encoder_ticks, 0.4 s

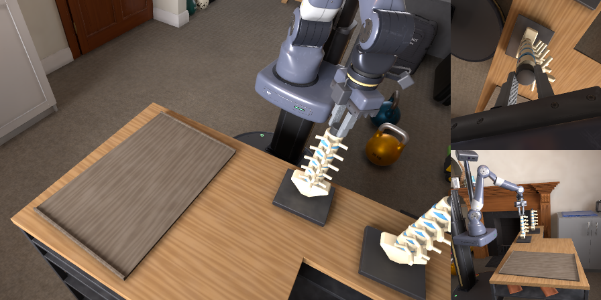R joints -37 24 90 0 66 76, 395 248 273, 0 0 -100, 63 78 0, 28. Torso joints 461. Base. Camera 988 310 716, -59 -35 -73, -59 80 9
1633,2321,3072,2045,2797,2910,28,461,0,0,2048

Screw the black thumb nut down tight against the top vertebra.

1632,2321,3071,2045,2798,2904,50,461,0,0,2048
